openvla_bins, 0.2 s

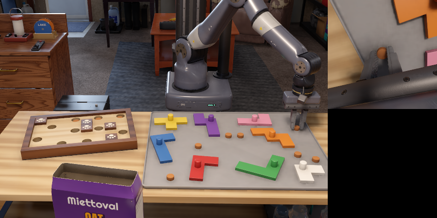R 461 56 1380, 1 89 45, -100 -1 3, 20. Base. Camera 1548, -1 -90 -44

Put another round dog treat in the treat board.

126 115 122 128 128 128 42 128 128 128
